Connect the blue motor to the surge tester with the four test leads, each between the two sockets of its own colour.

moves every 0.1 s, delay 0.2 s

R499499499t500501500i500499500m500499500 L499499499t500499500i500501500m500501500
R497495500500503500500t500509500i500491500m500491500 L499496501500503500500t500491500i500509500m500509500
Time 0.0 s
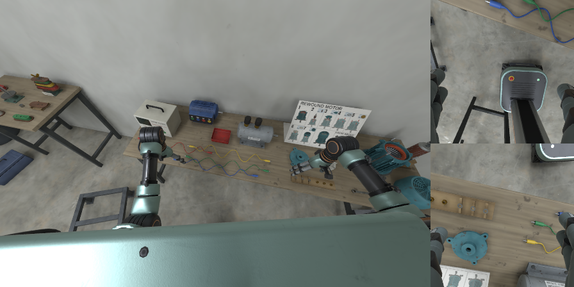C557 R611672317500600500400500496126t500425646i512574647m488574647e616601238 L438671331500600500600500504126t500575645i512426647m488426647e441627252

R495490502500508500500t500512500i500488500m500488500 L500492505500508500500t500488500i500512500m500512500
R490487506501516500500t500511500i500489500m500489500 L502489511500516500500t500489500i500511500m500511500
R485487510501524500500t500508499i500490499m500490499 L503490517500525500500t500492500i500511500m500511500
R481490512501530500500t500506500i500489500m500489500 L504492522499531500500t500493500i500511500m500511500
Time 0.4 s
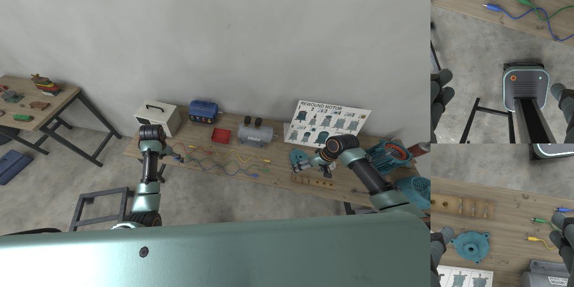C557 R609670318500600500400500504111t500435646i512563647m488563647e616601239 L438669332500600500600500496112t500565646i512436647m488436647e441626254

R480495513500532499500t500506500i500489500m500489500 L505496524499532500500t500494500i500511500m500511500
R480498514500533499500t500506500i500488500m500488500 L505498525500533500500t500494500i500511500m500511500
R480499514501533500500t500507500i500489500m500489500 L505499524500534500500t500494500i500511500m500511500
R479499513501533500500t500508500i500489500m500489500 L505499524500534500500t500493500i500511500m500511500
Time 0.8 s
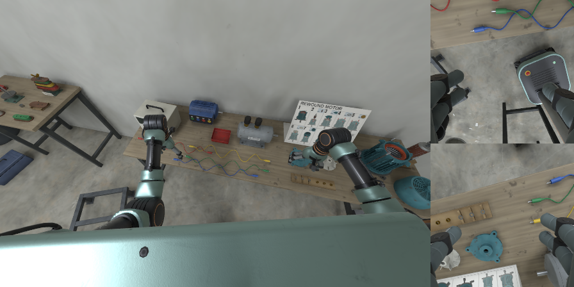C557 R602667324501600501412500547091t500443646i512551647m488551647e610607243 L440667342499600499588500452091t500557646i512449647m488449647e443623263

R479499512500533499500t500509500i500488500m500488500 L505499523500534500500t500492500i500511500m500511500
R479499513500534499500t500509500i500488500m500488500 L505499524500534500500t500491500i500512500m500512500
R480499513501533499500t500509500i500488500m500488500 L505499524500533500500t500491500i500512500m500512500
R480499514501533499500t500509500i500488500m500488500 L505499525500534500500t500491500i500512500m500512500
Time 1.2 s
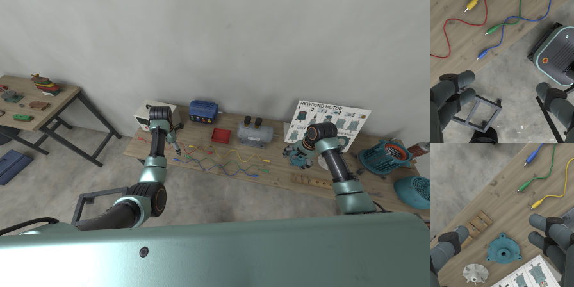C557 R593667330502600501445500583067t500453646i512537647m488537647e599615249 L443667353498600499553500415069t500548646i512462647m488462647e444618273

R480499514500533499500t500511500i500487500m500487500 L505499524500534500500t500490500i500513500m500513500
R481499512500532499500t500512500i500494500m500494500 L505499522501533500500t500489500i500511500m500511500
R482498511501532499500t500512500i500494500m500494500 L504498520501533501500t500488500i500506500m500506500
R487499507500526500500t500513500 L503498514501527501500t500487499i500504499m500504499
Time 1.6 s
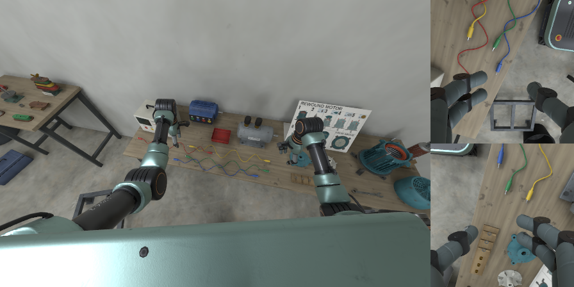C557 R585667336503600500492501600041t500464646i512523647m488523647e588619256 L446667364498600499506499400043t500537646i512476647m488476647e444610283

R492499504500518500500t500505499i500495499m500495499 L502498508500518500500t500493499
R496499501500510500500t500519493i500484494m500484494 L501499503500510500500t500488496i500511497m500511497
R498498500t500504499i500497499m500497499 Lt500496500i500501500m500501500
Rt500516494i500490496m500490496 Lt500497501
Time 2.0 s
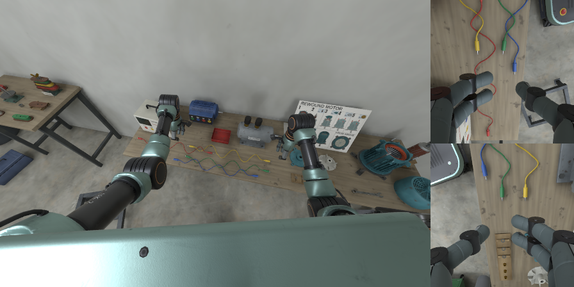C557 R581667339503600499525501597024t500477645i512518646m488518646e581621261 L447667370497600500471499404025t500524645i512482646m488482646e445605289

Rt500496503i500508503m500508503 Lt500491497i500505498m500505498
Rt500495503 Lt500499501i500497501m500497501
Ri500508503m500508503 Li500497501m500497501
L499499498
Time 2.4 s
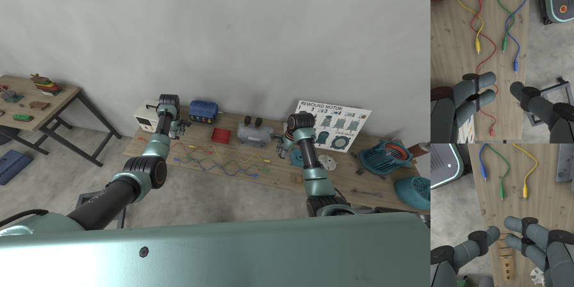C557 R580667340503600498527501596009t500487643i512513645m488513645e580621262 L447667370496600501470500405012t500515644i512486645m488486645e445604290

R499498498 L498498497
Lt500501500
hold
hold
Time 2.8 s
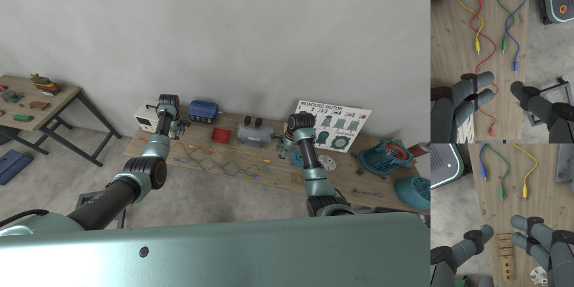C557 R580666340503600499527501596020t500481646i512518647m488518647e580621262 L447667370497600501470500405019t500519646i512482647m488482647e445605289

hold
R500501498 L500501499
R500505498e499506501 L500505499e499504502
R499511499e499513501 L499511498e499512501
R499516499e499519502 L499516498e499518501
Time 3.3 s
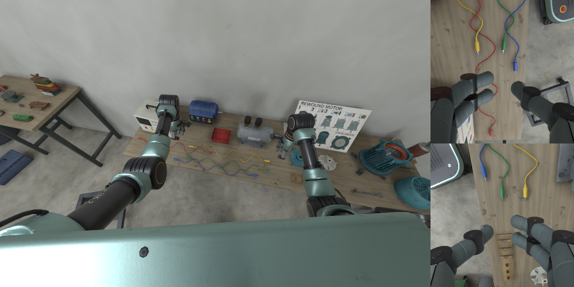C557 R580667339503600498527501596020t500481646i512518647m488518647e580621261 L447667370497600501470499405020t500519646i512482647m488482647e445604289

R499520499e498521502 L499521499e499519502
R500525499e498522501 L500525499e499519502
R500525499e498522501 L500525499e499519502
R499521499e498522501 L499522499e499520502
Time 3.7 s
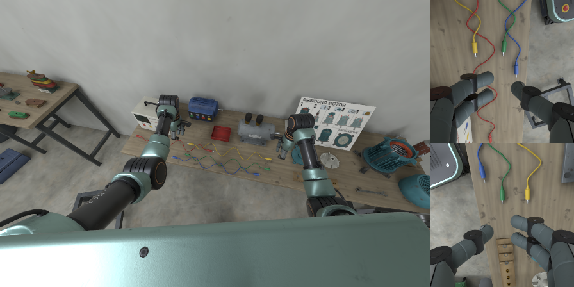C557 R580667340503600498527501596020t500481646i512518647m488518647e580620261 L447668370497600501470499405020t500519646i512482647m488482647e445604289

R499520499e498521501 L499520499e499520502
R500521499e498521501 L499521498e499520501
R500519499e499521502 L500519498e500520501
R500520499e499521502 L500520499e499519502
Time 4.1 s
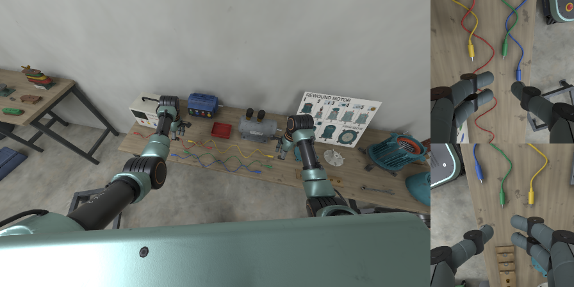C557 R580668339503600498527501596020t500481646i512518647m488518647e580620261 L447668370497600501470500405020t500519646i512482647m488482647e445603290

R499521499e498521501 L500521499e499519502
R499520499e498521501 L499520499e499519501
R500518499e499520502 L499518499e499519501
R500518499e499521502 L499519498e499520501
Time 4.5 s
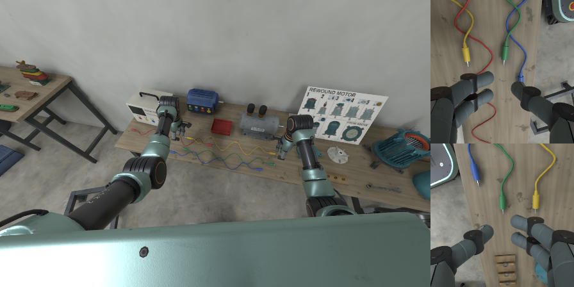C557 R580669340503600498527501596020t500481646i512518647m488518647e580620261 L447669370497600501470500405020t500519646i512482647m488482647e445603290

R500519499e499521501 L499519498e499520501
R499520499e499521501 L500520498e499520501
R499519499e499520501 L500519499e500519502
R499516499e499520502 L500516499e500519502
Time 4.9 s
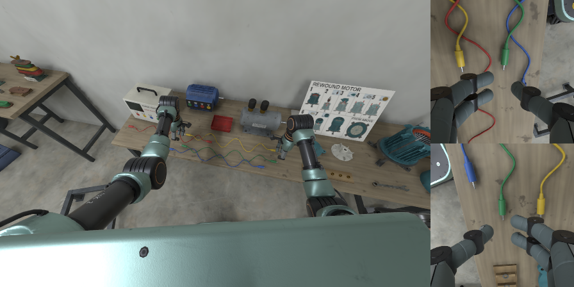C557 R580668340503600499527501596020t500481646i512518647m488518647e580621261 L447668370497600501470499405020t500519646i512482647m488482647e445605289

R500511499e500518502 L499511499e500517501
L499504499e500508501
R500500499
hold
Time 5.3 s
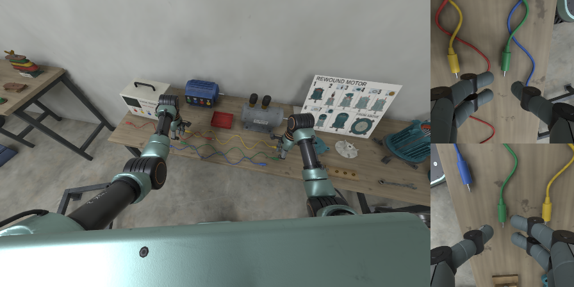C557 R580666340503600499527500596020t500481646i512518647m488518647e580620261 L447667370497600501470500405020t500519646i512482647m488482647e445604289

hold
L500500499
R499500499
R498503499 L502503498500501500500
R498507499501501499500 L505507495501502500500
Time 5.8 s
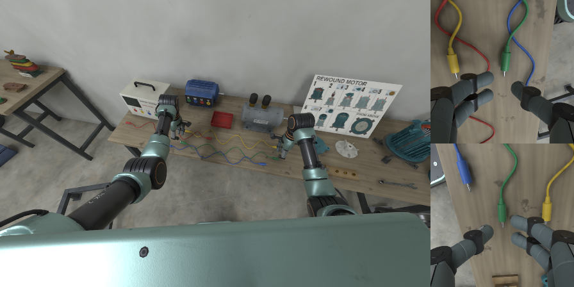C557 R580666340503600499527501596020t500481646i512518647m488518647e580621262 L447667370497600501470500405020t500519646i512482647m488482647e445605290

R498515499 L508515493501503499500
R497522499 L509522493500504499500
R497524499 L507524494500503500500
R499521500 L503521497
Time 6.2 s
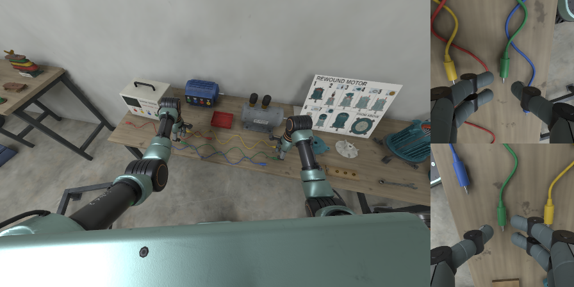C557 R580670340504600499528500596020t500481646i512518647m488518647e579622261 L449670368497600502467500406020t500519646i512482647m488482647e446606288

R499516499 L500516498
R499510499t500502500i500498500m500498500 L499509499t500498500i500502500m500502500
R500504499t500505500i500495500m500495500 L499504499t500495500i500505500m500505500
R500503498
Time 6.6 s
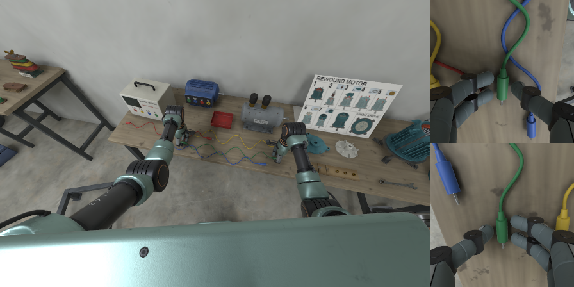C557 R579680340504600499528500596020t500481646i512518647m488518647e576623260 L451680367497600501465500406020t500519646i512482647m488482647e446606288

Rt500505500i500495500m500495500 L500504499t500494500i500505500m500505500
Rt500505500i500495500m500495500 Lt500494500i500505500m500505500
Rt500503500i500495500m500494500 Li500505500m500505500
Rt500503499i500498499m500498499 Lt500497499i500501500m500501500
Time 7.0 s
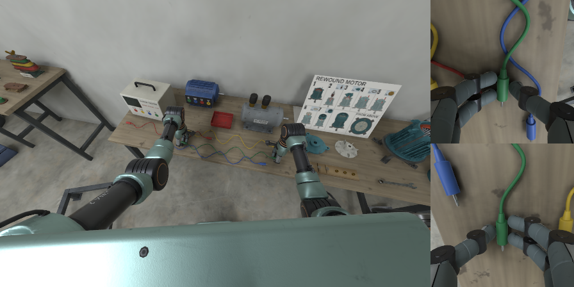C557 R579680341504600500528499596012t500485646i512514647m488513647e576623262 L451680368497600501465500406013t500516646i512486647m488487647e446605290

Rt500509496i500495497m500495497 Lt500491496i500504498m500505498
R500497500t500515493i500491495m500491495 L500498500t500486494i500508496m500509496
R500488500t500516493i500489496m500489495 L500488500t500483493i500510496m500511495
R500477499 L498477495t500485493i500511495
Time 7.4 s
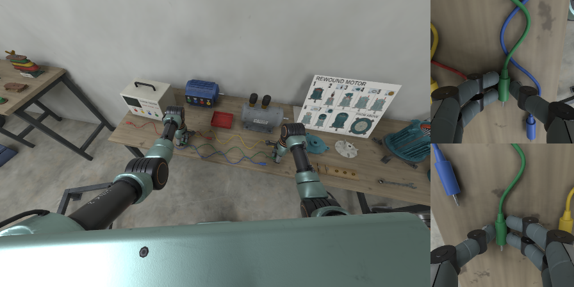C557 R579680341504600499528500596010t500485646i512512647m488512647e576623262 L451680368497600501465500406010t500516646i512488647m488489647e446605290

R499471496 L495471486t500485493i500512495m500512495
R498475493 L489476472
R498484492 L483484460
R498492493 L481493456
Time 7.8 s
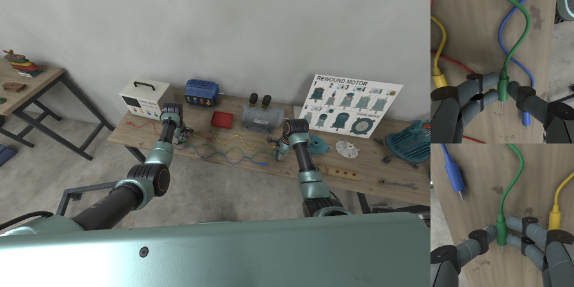C557 R579672339504600499528500596008t500487645i512512646m488511646e578622260 L450672365497600502465500406008t500513645i512488646m488489647e447609284

R498497494 L483498461
R498499496 L486500469
R499500497 L491500479
R499499498 L496499490
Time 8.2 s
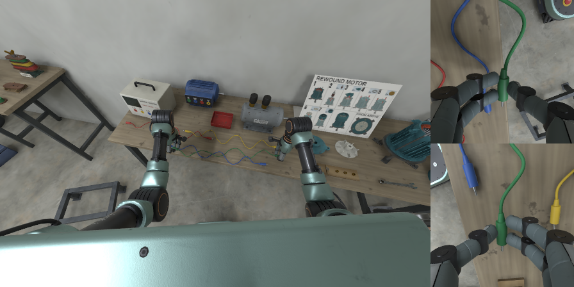C557 R578668337504600499528499596008t500487645i512512646m488511646e579622259 L443668349497600502465501406008t500513645i512488646m488489647e446620268

hold
L499500499
hold
hold
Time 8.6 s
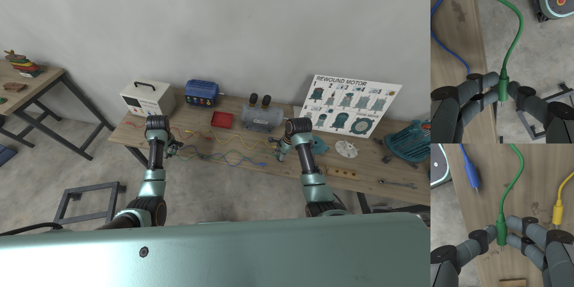C557 R578668336504600499528500596008t500487645i512512646m488511646e579622258 L441668343497600502465501406008t500513645i512488646m488489647e444622263

hold
B501501500
L500499499 B506505500
B514512500
B523520500
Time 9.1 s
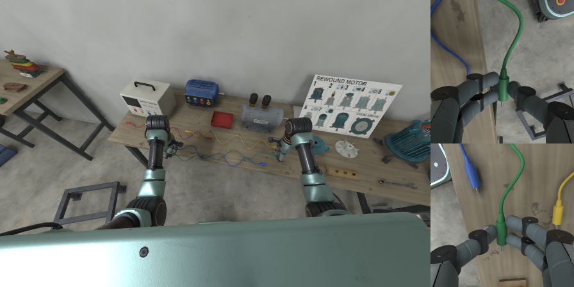C557 R578668336504600499528500596008t500487645i512512646m488511646e579622258 L440668343497600502465500406008t500513645i512488646m488489647e444622264

B531527500
B538532500
B543537500
B546540500
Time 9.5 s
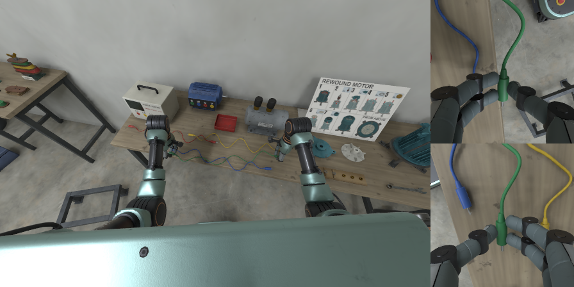C557 R577668337504600499528500596008t500487645i512512646m488511646e578623259 L440668344497600502465500406008t500513645i512488646m488489647e443622265

B549542500
B549542499
R500499498 B550543499
B547541500
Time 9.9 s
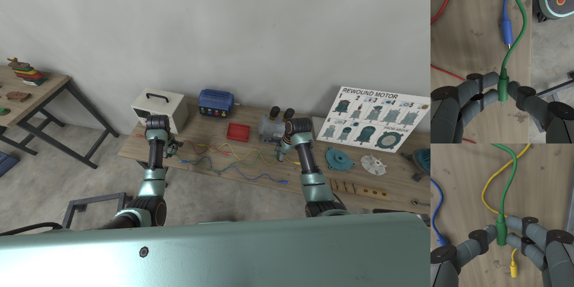C557 R578668336504600499528500596008t500487645i512512646m488511646e579622258 L441669343497600501465500406008t500513645i512488646m488489647e444622263

B544537500
B538532500
B532527500
B523520500
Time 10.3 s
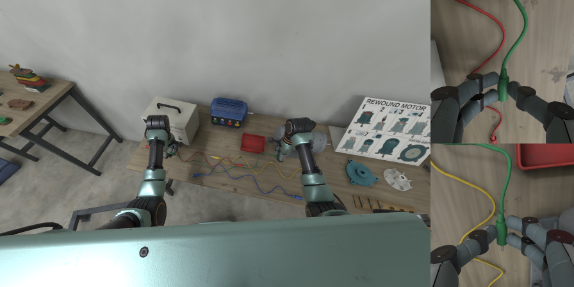C557 R578668336504600499528500596008t500487645i512512646m488511646e580622257 L441669343497600501465500406008t500513645i512488646m488489647e445622263

Lt500486494m500513494 B515513500
B506505500
hold
L502498498
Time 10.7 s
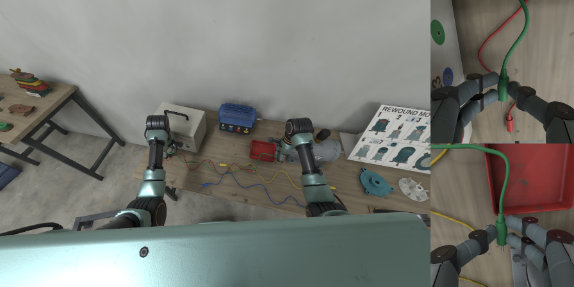C557 R579668335504600499528500596008t500487645i512512646m488511646e580622256 L441669342497600501465500406008t500513645i512488646m488489647e445622262

hold
hold
hold
hold
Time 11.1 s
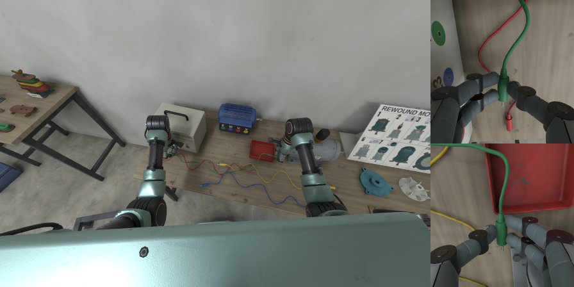C557 R578668336504600499528500596008t500487645i512512646m488511646e579623258 L440668343497600502465500406008t500514645i512489646m488489647e444623264

hold
Rt500514494i500489495
hold
R499498500
